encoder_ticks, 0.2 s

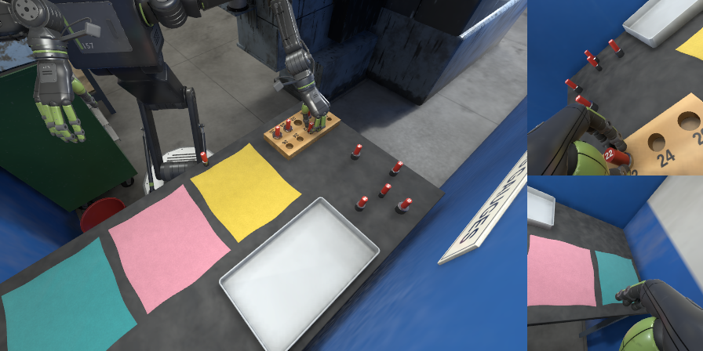R joints 107 12 -87 109 -109 95 -84, 424 45 273, 0 0 -100, 100 0 0, 96, tips 15 -12 123, 21 106 124, 4 106 125, -13 107 122, -28 104 102. L joints 58 111 -94 98 61 -23 50, 282 663 55, 1 2 -100, -81 -59 -2, 15, tips 15 -29 124, 24 -58 125, 7 -60 126, -10 -43 56, -22 -42 51. Torso joints 459. Base. Camera 916 457 705, -56 3 -83, 7 100 -1
3262,2184,1061,3293,807,3134,1093,96,15,-12,123,21,106,124,4,106,125,-13,107,122,-28,104,102,2713,3311,974,3166,2742,1790,2621,15,15,-29,124,24,-58,125,7,-60,126,-10,-43,56,-22,-42,51,459,0,0,2048

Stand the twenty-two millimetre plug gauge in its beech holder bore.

3262,2184,1061,3293,807,3134,1093,96,15,-12,123,21,106,124,4,106,125,-13,107,122,-28,104,102,2713,3310,973,3166,2742,1791,2621,44,15,-17,124,24,-76,125,7,-76,125,-10,-41,62,-22,-41,55,459,0,0,2048
